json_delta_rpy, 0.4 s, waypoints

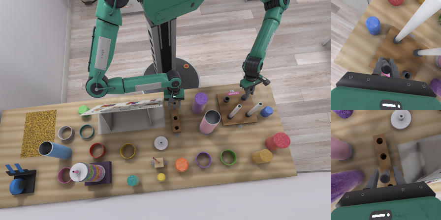R 448 -158 876, 35 -14 -93, -36 -93 0, 43. L 558 273 888, 41 2 -91, 6 -100 0, 20. Base. Camera 811 -320 1975, -31 9 -95, 40 92 -4

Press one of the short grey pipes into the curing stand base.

{"right": {"position": {"x": 0.2, "y": -0.3, "z": -1.0}, "grip": 0.03}, "left": {"position": {"x": 0.3, "y": -0.2, "z": -0.1}, "rotation": {"roll": -0.7, "pitch": 0.2, "yaw": 0.0}, "grip": 0.39}, "base": {"forward": -0.2, "left": -0.1, "turn_left": 0.0}}
